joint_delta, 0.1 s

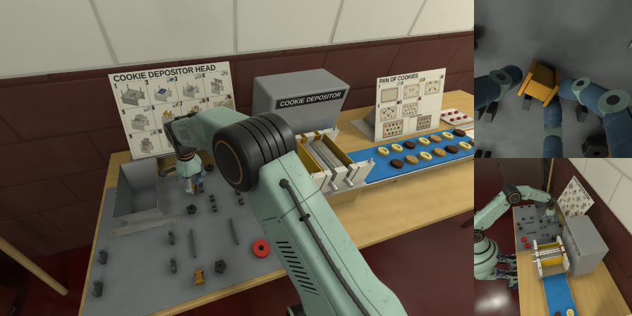R joints -20 43 68 -4 58 35, 564 209 823, 0 0 -100, 97 -24 0, 30, tips 0 -39 147, 11 7 148, -14 8 147. Torso joints 184. Base. Camera 56 186 1437, 68 -21 -70, -29 -96 0

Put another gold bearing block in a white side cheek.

R500500500500500500493t500500500i494496499m505497499 B500500500
